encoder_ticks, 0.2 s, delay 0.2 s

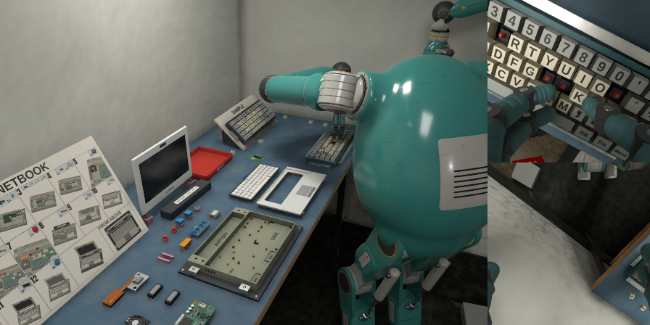R joints 19 141 22 134 -40 69 140, 290 -231 263, 0 0 -100, 0 100 0, 126, tips 0 -75 146, 12 74 147, -12 74 147. L joints 87 39 -65 104 -94 99 64, 402 57 53, -16 6 -98, 94 -31 -17, 23, tips 0 21 146, 12 -20 146, -12 -19 147. Torso joints 439. Base. Camera -949 759 710, 86 -21 -46, -25 -97 -2
2262,3651,2300,3573,1593,2830,3643,126,0,-75,146,12,74,147,-12,74,147,3038,2496,1309,3232,979,3176,2773,23,0,21,146,12,-20,146,-12,-19,147,439,0,0,2048

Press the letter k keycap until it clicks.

2261,3651,2300,3573,1592,2829,3642,126,0,-75,146,12,74,147,-12,74,147,3025,2505,1305,3263,972,3171,2791,23,0,21,146,12,-20,147,-12,-19,147,439,0,0,2048
